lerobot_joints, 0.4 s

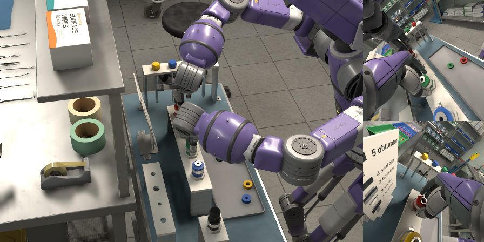R joints 132 10 -118 78 100 -106 155, 522 -104 153, 0 0 -100, -11 -99 0, 41, tips 14 19 125, 23 75 125, 6 75 125, -10 41 63. L joints 114 35 -91 80 123 -70 -59, 520 65 148, 0 0 -100, 15 99 0, 41, tips 15 -19 125, 23 -74 126, 6 -75 125, -10 -41 63. Torso joints 464. Base. Camera 773 1155 1268, -15 -72 -68, -98 19 1
{"right_j1.pos": 131.8, "right_j2.pos": 10.1, "right_j3.pos": -117.6, "right_j4.pos": 78.0, "right_j5.pos": 99.7, "right_j6.pos": -106.2, "right_j7.pos": 155.4, "right_grip.pos": 42, "right_thumb_x.pos": 14.0, "right_thumb_y.pos": 19.3, "right_thumb_z.pos": 124.6, "right_index_x.pos": 23.4, "right_index_y.pos": 75.1, "right_index_z.pos": 125.3, "right_middle_x.pos": 6.0, "right_middle_y.pos": 74.6, "right_middle_z.pos": 125.0, "right_ring_x.pos": -9.8, "right_ring_y.pos": 41.2, "right_ring_z.pos": 63.3, "left_j1.pos": 114.2, "left_j2.pos": 35.0, "left_j3.pos": -91.2, "left_j4.pos": 79.7, "left_j5.pos": 123.1, "left_j6.pos": -69.5, "left_j7.pos": -59.4, "left_grip.pos": 43, "left_thumb_x.pos": 15.0, "left_thumb_y.pos": -18.8, "left_thumb_z.pos": 124.7, "left_index_x.pos": 23.4, "left_index_y.pos": -74.3, "left_index_z.pos": 125.8, "left_middle_x.pos": 5.8, "left_middle_y.pos": -75.0, "left_middle_z.pos": 125.4, "left_ring_x.pos": -10.4, "left_ring_y.pos": -41.1, "left_ring_z.pos": 63.0, "t1.pos": 463.8, "forward.pos": 0.0, "left.pos": 0.0, "turn_left.pos": 0.0}

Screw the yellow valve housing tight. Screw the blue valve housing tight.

{"right_j1.pos": 138.6, "right_j2.pos": 14.7, "right_j3.pos": -116.1, "right_j4.pos": 91.6, "right_j5.pos": 90.8, "right_j6.pos": -99.7, "right_j7.pos": 137.6, "right_grip.pos": 42, "right_thumb_x.pos": 14.9, "right_thumb_y.pos": 19.4, "right_thumb_z.pos": 124.3, "right_index_x.pos": 23.3, "right_index_y.pos": 74.8, "right_index_z.pos": 125.3, "right_middle_x.pos": 6.0, "right_middle_y.pos": 74.5, "right_middle_z.pos": 124.9, "right_ring_x.pos": -9.8, "right_ring_y.pos": 40.0, "right_ring_z.pos": 66.1, "left_j1.pos": 119.2, "left_j2.pos": 37.1, "left_j3.pos": -93.9, "left_j4.pos": 83.2, "left_j5.pos": 123.8, "left_j6.pos": -66.5, "left_j7.pos": -51.9, "left_grip.pos": 42, "left_thumb_x.pos": 15.1, "left_thumb_y.pos": -19.2, "left_thumb_z.pos": 124.9, "left_index_x.pos": 23.3, "left_index_y.pos": -74.3, "left_index_z.pos": 125.8, "left_middle_x.pos": 5.8, "left_middle_y.pos": -74.8, "left_middle_z.pos": 125.5, "left_ring_x.pos": -10.4, "left_ring_y.pos": -40.3, "left_ring_z.pos": 66.1, "t1.pos": 462.6, "forward.pos": 0.0, "left.pos": 0.0, "turn_left.pos": 0.0}
